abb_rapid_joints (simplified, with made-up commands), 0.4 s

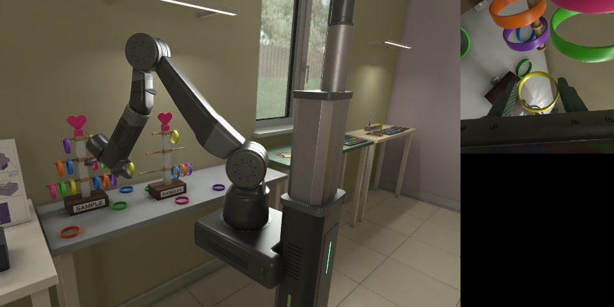R joints -31 51 97 -72 56 28, 608 97 142, 47 -64 -61, 65 -22 73, 60. Torso joints 451. Base. Camera -419 636 522, 63 -73 -27, -75 -66 3
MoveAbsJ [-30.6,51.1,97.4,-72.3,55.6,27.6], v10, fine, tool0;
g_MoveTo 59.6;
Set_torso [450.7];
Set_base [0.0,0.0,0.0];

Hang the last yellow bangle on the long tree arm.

MoveAbsJ [-33.6,56.6,101.3,-80.5,63.2,40.0], v100, fine, tool0;
g_MoveTo 54.8;
Set_base [0.0,-0.1,0.0];
